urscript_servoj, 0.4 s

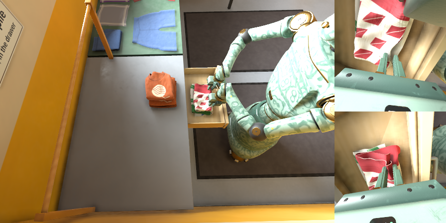R joints 49 31 -70 99 69 -102 3, 457 -151 751, 18 -5 -98, -98 -1 -18, 16. L joints 55 6 -79 79 67 -97 11, 462 -26 749, 19 -5 -98, -98 -1 -19, 16. Torso joints 313. Base. Camera 755 541 1896, 0 -41 -91, -100 1 -1
servoj([0.8475, 0.5471, -1.2233, 1.7228, 1.2104, -1.7766, 0.0560]) # right
rq_move(218) # right
servoj([0.9641, 0.1069, -1.3719, 1.3865, 1.1731, -1.6903, 0.1879]) # left
rq_move(218) # left
set_torso([0.313])
set_base([0.000, 0.000, 0.0000])

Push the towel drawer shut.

servoj([0.8381, 0.5902, -1.2191, 1.8112, 1.2623, -1.8173, 0.1044]) # right
servoj([0.9623, 0.1201, -1.3775, 1.4680, 1.2299, -1.7880, 0.2739]) # left
set_base([0.000, 0.000, 0.0002])
